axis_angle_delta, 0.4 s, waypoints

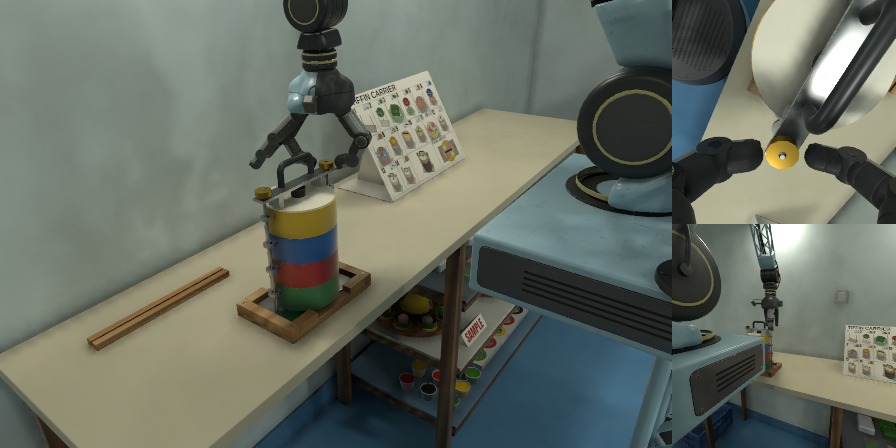R 547 76 252, 0 0 -100, 89 45 -1, 34, tips 0 -29 158, 30 125 157, 0 27 160, -30 125 157. Base. Camera -72 759 592, 59 -67 -45, -76 -64 -4

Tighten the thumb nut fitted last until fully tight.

position: 0.0 0.0 0.0; rotation: 0.29 -0.03 -0.96 0.3; gripper: 2.6; thumb: 0.0 0.4 0.0; index: 0.0 0.0 0.0; middle: 0.0 -0.5 0.0; ring: 0.0 -0.1 0.0
base: 0.0 0.0 0.0
